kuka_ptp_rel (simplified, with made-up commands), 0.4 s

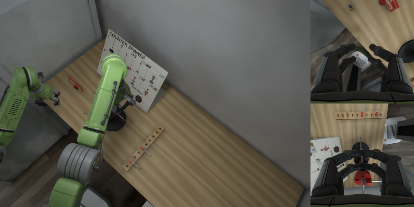R joints -18 38 48 22 118 147 -35, 613 -36 1128, -7 -7 -100, -99 14 6, 0, tips 19 -7 130, 18 7 130, -18 7 130, -18 -7 130. L joints 15 -13 55 68 128 133 -115, 485 314 986, 7 6 -100, 64 -77 0, 31, tips 18 24 147, 18 -23 147, -18 -24 147, -18 24 147. Torso joints 846. Base. Camera 354 -302 1938, 40 17 -90, 54 -84 8

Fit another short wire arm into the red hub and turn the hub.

R: PTP_REL {A1 -1.73, A2 4.17, A3 -3.09, A4 -1.15, A5 -0.26, A6 0.28, A7 2.05}
